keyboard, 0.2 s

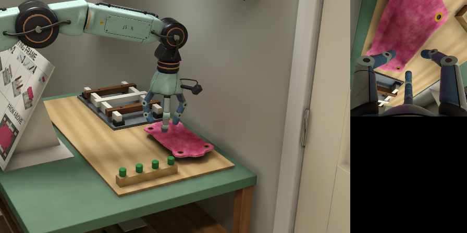R -13 651 1485, -5 100 -4, -82 -7 -56, 61, tips 0 -39 146, 33 19 146, -34 19 146. Base. Camera 732, 1 39 92, 100 -3 0

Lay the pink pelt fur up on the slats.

> d2 f13 s3 e2 j1 x1
